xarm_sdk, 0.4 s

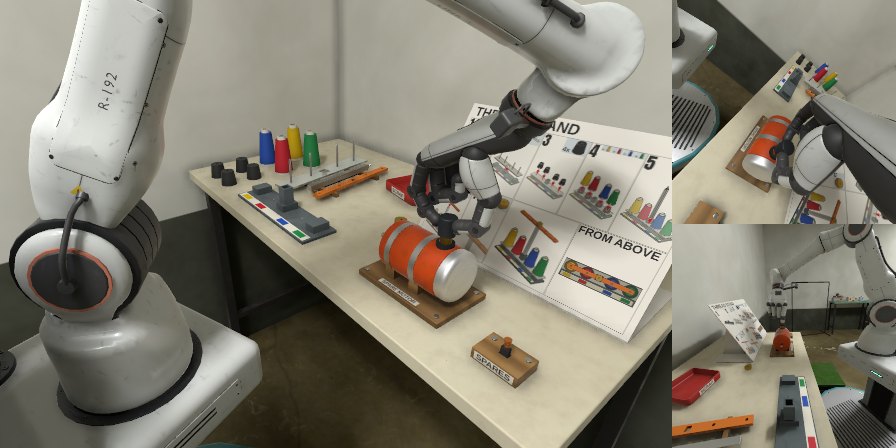R 441 -275 134, 2 -1 -100, 32 95 0, 10, tips 23 44 154, 25 86 157, 9 64 89, -15 61 79, -31 59 72. Base. Camera -113 -430 431, 74 48 -46, 54 -84 -1
arm.set_servo_cartesian([441.4, -275.4, 134.1, -179.8, 1.4, 161.3])
arm.set_gripper_position(63)
arm.move_thumb(22.9, 43.8, 154.4)
arm.move_index(24.9, 86.4, 157.1)
arm.move_middle(8.8, 63.9, 88.7)
arm.move_ring(-14.6, 61.1, 79.5)
arm.move_little(-31.1, 59.3, 72.3)
base.move(0.0, 0.0, 0.0)

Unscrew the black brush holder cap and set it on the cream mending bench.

arm.set_servo_cartesian([441.7, -276.7, 133.1, -179.7, 0.3, 165.3])
arm.set_gripper_position(0)
arm.move_thumb(23.1, 60.3, 147.1)
arm.move_index(28.9, 64.4, 144.2)
arm.move_middle(8.8, 64.0, 88.6)
arm.move_ring(-15.0, 61.6, 79.1)
arm.move_little(-30.4, 59.2, 72.4)
base.move(0.1, 0.0, 0.0)
